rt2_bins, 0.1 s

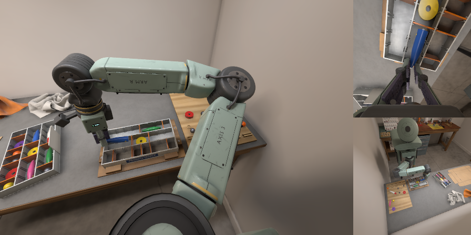R 551 163 874, -1 16 -99, -96 -28 -4, 8. Base. Head -14 46. Camera 234 -20 1261, 67 -17 -72, -24 -97 0

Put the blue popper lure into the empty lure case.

0 128 127 127 135 128 128 242 128 128 128 128 128
